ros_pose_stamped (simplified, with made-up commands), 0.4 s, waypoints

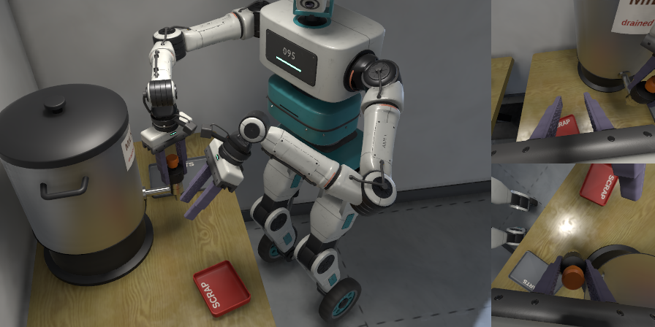R 525 -27 964, 0 0 -100, 100 9 0, 47. L 580 139 1011, 59 -24 -77, -38 -93 0, 48. Base. Camera 954 859 1837, -46 -60 -66, -79 61 -1
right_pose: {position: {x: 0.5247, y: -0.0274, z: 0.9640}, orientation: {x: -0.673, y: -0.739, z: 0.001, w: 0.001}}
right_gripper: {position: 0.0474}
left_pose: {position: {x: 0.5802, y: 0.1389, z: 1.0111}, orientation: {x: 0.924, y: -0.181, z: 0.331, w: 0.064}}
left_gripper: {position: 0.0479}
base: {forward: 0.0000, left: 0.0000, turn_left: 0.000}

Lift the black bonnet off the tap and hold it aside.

right_pose: {position: {x: 0.5241, y: -0.0286, z: 0.9822}, orientation: {x: -0.674, y: -0.739, z: 0.001, w: 0.001}}
right_gripper: {position: 0.0375}
left_pose: {position: {x: 0.5725, y: 0.1177, z: 1.0102}, orientation: {x: 0.923, y: -0.185, z: 0.331, w: 0.066}}
base: {forward: 0.0001, left: 0.0001, turn_left: 0.000}
